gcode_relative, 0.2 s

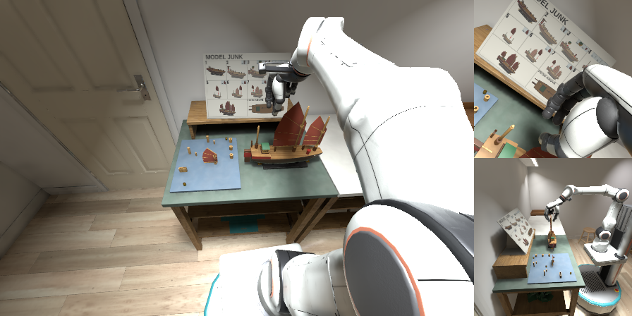R 572 -72 308, 11 -1 -99, 99 -5 11, 24, tips 21 44 176, 34 89 178, 9 89 178, -14 57 94, -30 56 84. Base. Head -8 47. Camera 19 145 648, 67 -10 -73, -14 -99 0

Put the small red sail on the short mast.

G91 G1 X3.4 Y39.1 Z-23.0 A0.0 B0.0 C-0.2 S23.9
